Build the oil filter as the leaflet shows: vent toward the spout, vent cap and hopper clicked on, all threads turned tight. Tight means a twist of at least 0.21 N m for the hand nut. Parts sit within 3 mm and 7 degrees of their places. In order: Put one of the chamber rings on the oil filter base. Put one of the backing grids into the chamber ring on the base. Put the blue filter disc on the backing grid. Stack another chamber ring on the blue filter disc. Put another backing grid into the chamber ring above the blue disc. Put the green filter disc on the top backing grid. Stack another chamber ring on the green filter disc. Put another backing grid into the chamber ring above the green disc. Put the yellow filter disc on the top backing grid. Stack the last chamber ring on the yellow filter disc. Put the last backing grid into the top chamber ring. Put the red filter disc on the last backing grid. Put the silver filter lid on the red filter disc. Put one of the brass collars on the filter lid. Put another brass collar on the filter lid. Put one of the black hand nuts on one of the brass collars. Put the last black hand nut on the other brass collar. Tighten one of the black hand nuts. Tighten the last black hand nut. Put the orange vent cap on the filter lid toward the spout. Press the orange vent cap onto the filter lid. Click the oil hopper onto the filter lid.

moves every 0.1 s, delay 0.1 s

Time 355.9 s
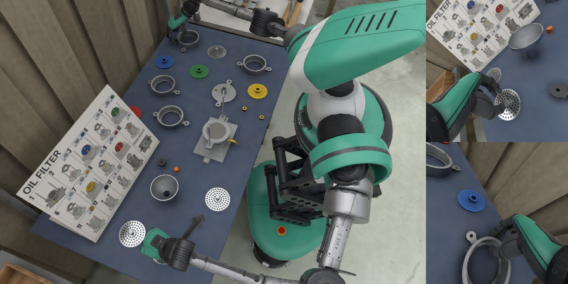C559 R455754548500600500402500479019t515529625i524562626m506563626r490540566l479539559e547700510 L457746309500600500585500447024t515473624i524433626m506434625r490460566l479461559e558694272

Rt500505500i500494500m500495500
Rt500505500i500494500m500494500
Rt500506500i500493500m500494500
Rt500506500m500494500
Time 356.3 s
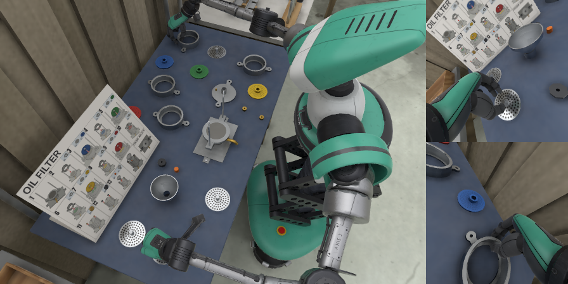C559 R455754548500600500402500479006t515535625i524556626m506557626r490540566l479539559e547700510 L457746309500600500585500447024t515473624i524433626m506434625r490460566l479461559e558694272

Rt501510496i499495497m500496497
Rt503527487i496487493m499488492r500501498l500501498
Rt506541476i494480489m498481487r500500497l501500497
R500497499t507543473i494478488m498479487r500500497l501501497
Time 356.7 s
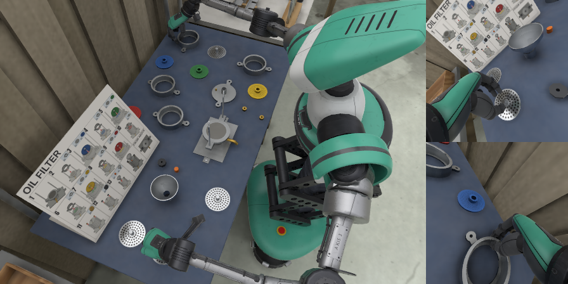C559 R455754548501600500402500479001t515538625i524553626m506554625r490540565l478539559e547700510 L457746309500600500585500447024t515473624i524433626m506434625r490460566l479461559e558694272

R500488497i494477488m498479487r500500497l501501497
R501477492501499500500r500500497e513492510
R501472476501497500500r500500497l500500498
R502472459500495500500r500500497l500500498
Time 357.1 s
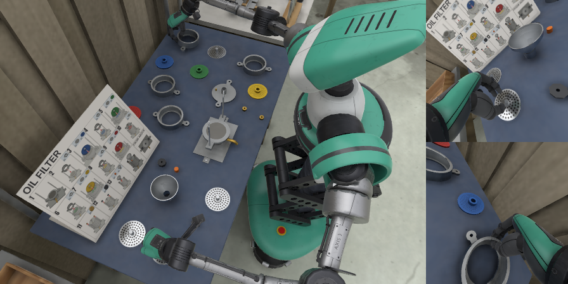C559 R455749547500600500402500478000t515539624i524553625m507554625r490540562l479540555e550699512 L457746309500600500585500447024t515473624i524433626m506434625r490460566l479461559e557694272

R502472449500494499500
R503472447500494499500r500501497l500501498
R504473446499494499500 L500500500
R505474446499494499500
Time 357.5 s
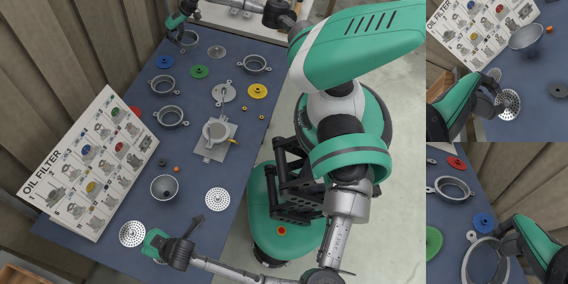C559 R456738527501600501404501471000t515539624i524553625m507554625r490540559l479540553e560695518 L457746309500600500585500447024t515473624i524433626m506434625r490460566l479461559e558694272

R506473446500494499500r500501499l500501499
R507472447500495499500
R508472448499496499500
R510471449499496499500r499501499e497495500
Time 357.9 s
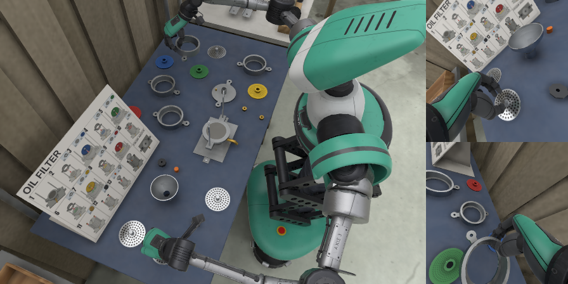C559 R459727504501600502407502463000t515539624i524553625m507554625r490541557l478542551e563692519 L457746309500600500585500447024t515473624i524433626m506434625r490460566l479461559e557694272

R512470450500496499500e494495499
R515469451500497499500
R518469452500499498500
R521469453
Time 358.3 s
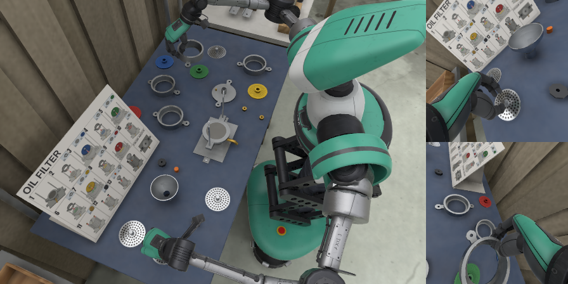C559 R465715482502600502409503458000t515539624i524553625m507554625r490542556l478542551e562690519 L457746309500600500585500447024t515473624i524433626m506434625r490460566l479461559e557694272

R523471453500502499500
R524473453500503499500
R523477451500505498500
R521481449500507498500
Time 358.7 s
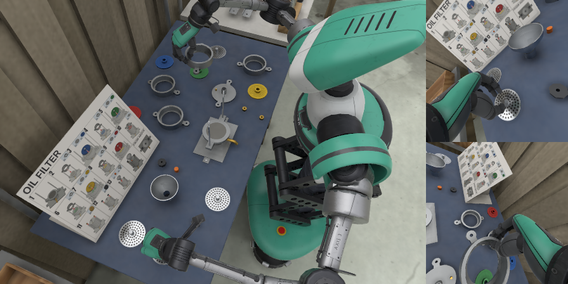C559 R475703462503600502408504461000t515539624i524553625m507554625r490542556l478542551e557690517 L457746309500600500585500447024t515473624i524433626m506434625r490460566l479461559e557694272

R518486446500508498500
R515489444500508498500
R512493443500509498500e455498468
R510496442500509498500e460486469
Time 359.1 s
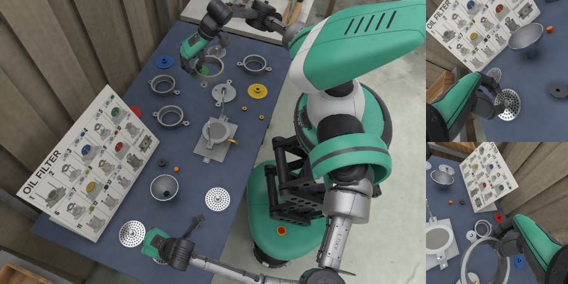C559 R483697440506600502404506471000t515539624i524553625m507554625r489542556l478542551e541692508 L457746309500600500585500447024t515473624i524433626m506434625r490460566l479461559e557694272

R508499445500508498500e467475472
R507501451500507499500e474472475
R505506466500505499500e482484480
R502508480499503499500e490497487
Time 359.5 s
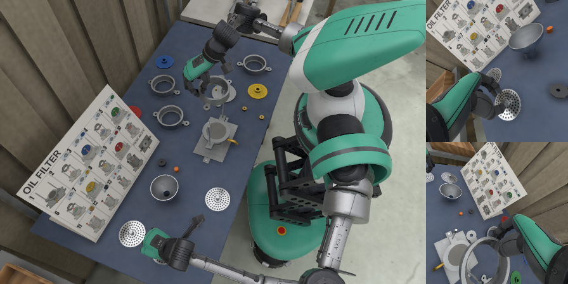C559 R487696417508600502402508483000t515539624i524553625m507554625r490542556l478542551e526683496 L457746309500600500585500447024t515473624i524433626m506434625r490460566l479461559e557694272

R501506492
hold
R500499500500500500500
hold
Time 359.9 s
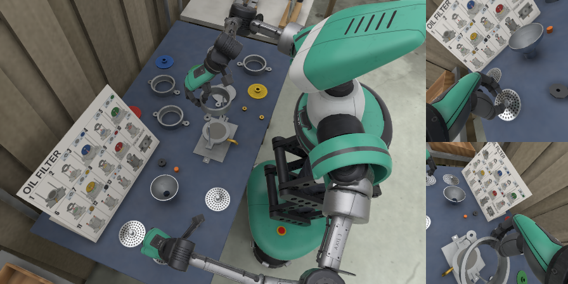C559 R488699411508600501401508486000t515539624i524553625m507554625r489542556l478542551e523683492 L457746309500600500585500447024t515473624i524433626m506434625r490460566l479461559e557694272

hold
R502501499500499500500
R503503497500498500500
R502503497500498500500
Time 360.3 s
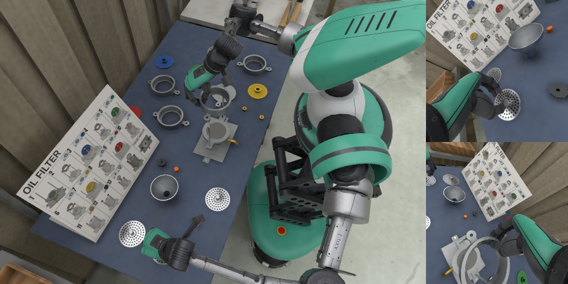C559 R488699411508600501401508485000t515539624i524553625m507554625r489542556l478542551e523683492 L457746309500600500585500447024t515473624i524433626m506434625r490460566l479461559e557694272

R501501498
R501500499500499500500
hold
hold
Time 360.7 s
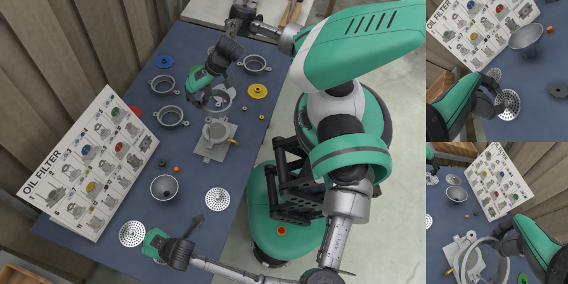C559 R488700410507600502402508483000t515539624i524553625m507554625r489542556l478542551e523684492 L457746309500600500585500447024t515473624i524433626m506434625r490460566l479461559e557694272

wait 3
R501500500
R501503500
R500505501
R500506501
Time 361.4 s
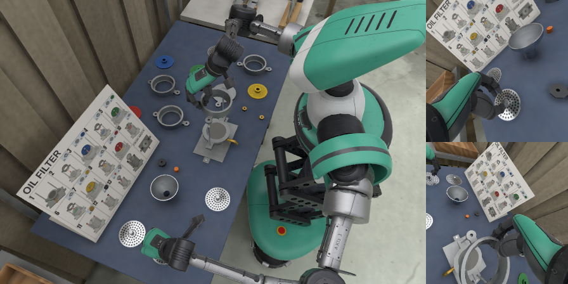C559 R488701410507600502402508483000t515539624i524553625m507554625r489542556l478542551e523684492 L457746309500600500585500447024t515473624i524433626m506434625r490460566l479461559e557694272

R500506500
hold
hold
hold
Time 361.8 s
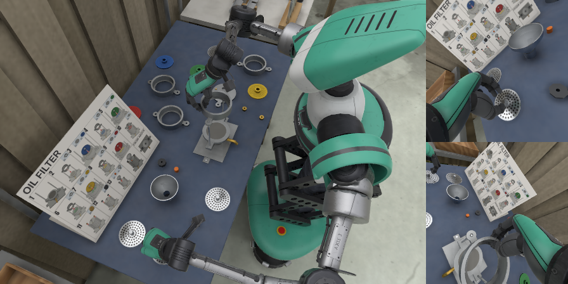C559 R488704410507600502402508483000t515539624i524553625m507554625r489542556l478542551e524685493 L457746309500600500585500447024t515473624i524433626m506434625r490460566l479461559e557694272

R500505500
R500511500
R500516501
R500518501
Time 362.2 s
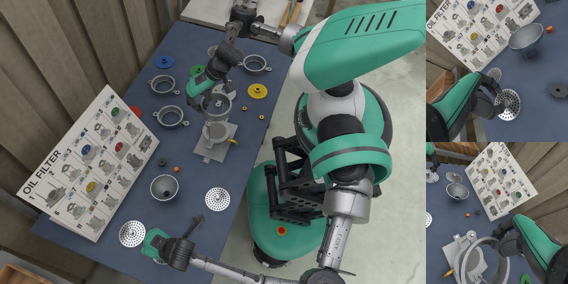C559 R488706410507600501402508483000t515539624i524553625m507554625r489542556l478542551e524686493 L457746309500600500585500447024t515473624i524433626m506434625r490460566l479461559e557694272

R500517500
R500513500
R500507500t508543473r500501499
hold
